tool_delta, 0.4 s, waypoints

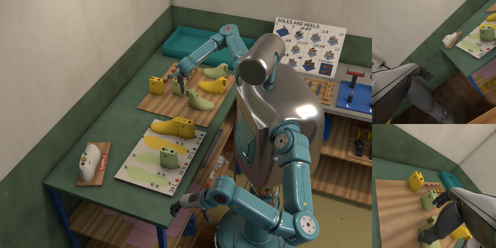R -62 1271 1694, -1 100 0, -16 0 99, 79, tips 15 0 125, 22 94 126, 4 94 125. L -12 1147 790, 0 100 0, 96 0 -29, 96, tips 15 12 123, 21 -106 124, 4 -106 125. Base. Camera 2246, -2 67 74, 100 3 0

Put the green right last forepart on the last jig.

R418516509500498557501t500500500i500500500m500499500 L500500500t500500500i500500500m500500500 B500500500
